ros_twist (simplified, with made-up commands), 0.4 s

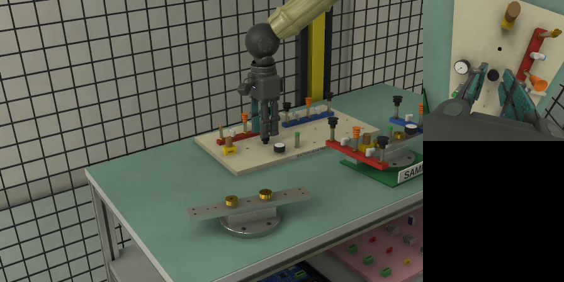R 876 -133 60, 0 0 -100, 84 -54 0, 33. Base. Camera 299 936 570, 53 -75 -41, -83 -55 -7

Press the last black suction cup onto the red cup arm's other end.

twist: {linear: {x: -0.001, y: 0.000, z: -0.046}, angular: {x: 0.00, y: 0.00, z: 0.00}}
gripper: {position: 0.034}
cmd_vel: {linear: {x: 0.000, y: 0.000}, angular: {z: 0.000}}
